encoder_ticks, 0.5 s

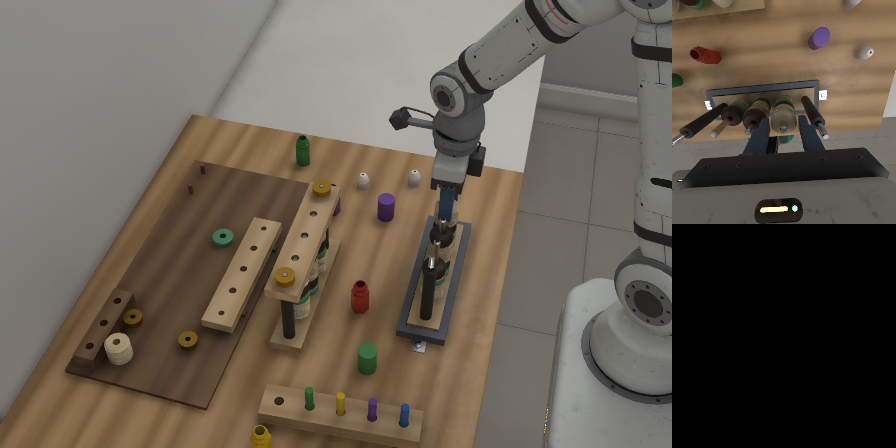R joints 31 12 133 1 35 -31, 371 -184 134, 0 1 -100, 0 -100 -1, 41. Torso joints 509. Base. Camera 274 777 1082, 19 -66 -72, -96 -27 -1
2399,2188,3564,2055,2445,1691,41,509,0,0,2048

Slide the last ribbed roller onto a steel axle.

2349,2139,3447,2053,2611,1743,41,508,0,0,2048
